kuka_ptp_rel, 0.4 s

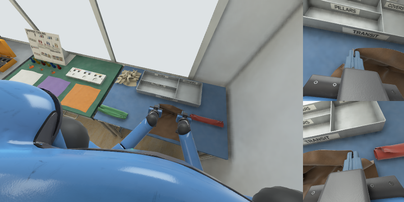R joints -23 -11 97 -30 -39 39, 518 -105 95, 80 0 -60, 0 -100 0, 3. L joints -25 -11 97 -32 -40 41, 517 98 96, 80 0 -60, 1 -100 0, 3. Torso joints 806. Base. Camera 94 20 896, 49 15 -86, 29 -96 0

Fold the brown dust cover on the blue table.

R: PTP_REL {A1 -2.99, A2 -4.54, A3 2.45, A4 -5.67, A5 1.19, A6 6.58}
R: GRIP(0.6)
L: PTP_REL {A1 -3.29, A2 -4.62, A3 2.55, A4 -5.68, A5 0.83, A6 7.22}
L: GRIP(0.0)
